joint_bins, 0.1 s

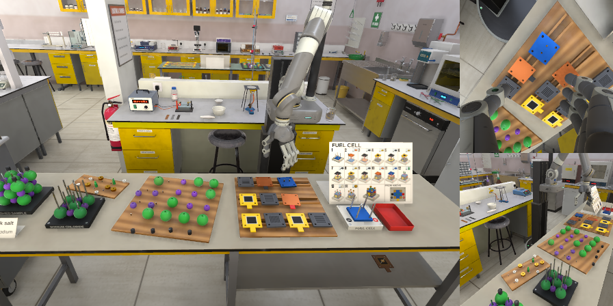R joints -13 25 -34 122 11 45 -89, 485 -131 183, 1 0 -100, 76 65 0, 104, tips 0 -64 177, 30 63 178, 0 63 178, -30 63 178. Torso joints 873. Base. Camera 1484 -381 775, -87 3 -49, 1 100 3

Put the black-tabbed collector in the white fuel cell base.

133 132 130 130 139 123 133 181 128 122 127 128 132 128 128 132 128 128 132 128 128 128 128 128
